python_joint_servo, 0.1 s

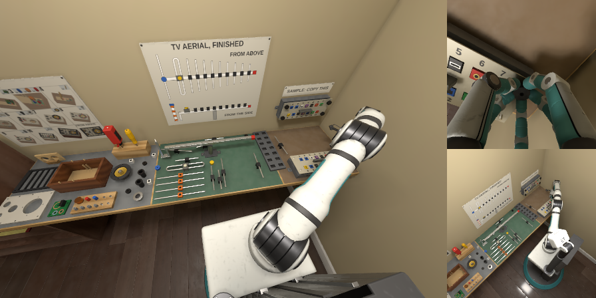R joints 59 58 54 -1 68 58, 415 -612 68, -3 0 -100, -45 -89 2, 19, tips 0 -17 145, 17 -6 145, 11 14 146, -11 14 146, -16 -6 145. Torso joints 665. Base. Camera 17 167 758, 63 -14 -77, -23 -97 0
arm.servo_j([1.037, 1.011, 0.948, -0.026, 1.191, 1.015])
arm.gripper.move(0.019)
arm.move_thumb(0.000, -0.017, 0.145)
arm.move_index(0.017, -0.006, 0.145)
arm.move_middle(0.011, 0.014, 0.146)
arm.move_ring(-0.011, 0.014, 0.146)
arm.move_little(-0.016, -0.006, 0.145)
torso.move(0.665)
base.move(0.000, 0.000, 0.000)

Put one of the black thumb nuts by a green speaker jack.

arm.servo_j([1.037, 1.020, 0.935, -0.026, 1.201, 1.485])
arm.gripper.move(0.004)
arm.move_thumb(0.000, -0.004, 0.137)
arm.move_index(0.000, 0.005, 0.134)
arm.move_middle(-0.002, -0.002, 0.133)
arm.move_ring(0.004, -0.001, 0.134)
arm.move_little(0.002, -0.003, 0.135)
